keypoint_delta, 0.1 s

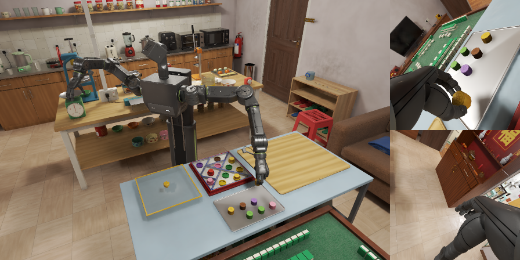R -746 533 1374, 0 100 0, -44 0 -90, 81, tips 13 -10 103, 18 89 104, 3 90 105, -11 90 102, -24 88 86. L 291 862 933, 0 100 0, -1 0 100, 25, tips 13 -19 105, 20 -57 105, 5 -57 106, -8 -35 50, -18 -34 45. Base. Camera 934, -2 50 86, 100 4 0

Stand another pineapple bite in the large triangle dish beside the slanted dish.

R500500500500500500500500500 L474499561498501487498501516t500493499i500503499m500503499r500500500l501500500 B500500500
